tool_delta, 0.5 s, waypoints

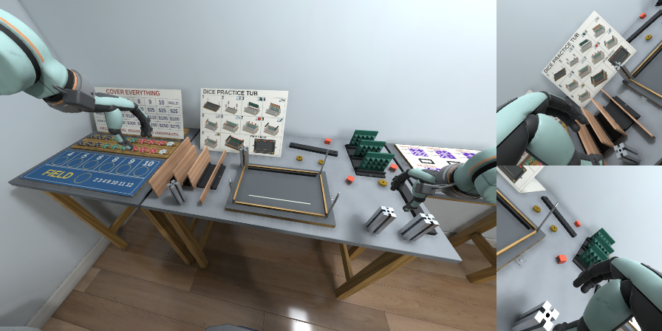R 377 352 257, -1 100 0, 27 0 96, 52, tips 13 8 104, 20 71 105, 5 74 105. L -254 195 315, 0 100 0, -20 0 -98, 40, tips 13 -13 104, 20 -66 105, 5 -65 105. Base. Camera 517, -2 67 74, 100 3 0

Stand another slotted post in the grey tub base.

R500500533500500500488t500504500i500497500m500495500 Lt500500500i500500500m500500500 B500500500
